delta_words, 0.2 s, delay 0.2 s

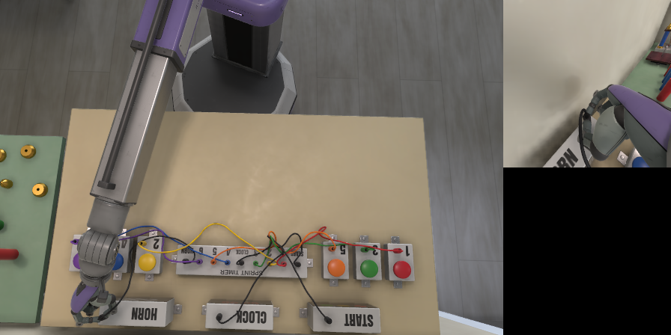R -348 968 -142, 34 76 -55, -92 14 -37, 0, tips 17 37 103, 22 59 104, 7 32 69, -8 29 63, -17 31 55. Base. Camera 1120, 0 97 23, 100 0 0

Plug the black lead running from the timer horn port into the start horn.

R right 2 down 4 away 1 tipaway 1 tipright 1 open 1t501510491i500486491m500501500r500500499l501500502 B500500500
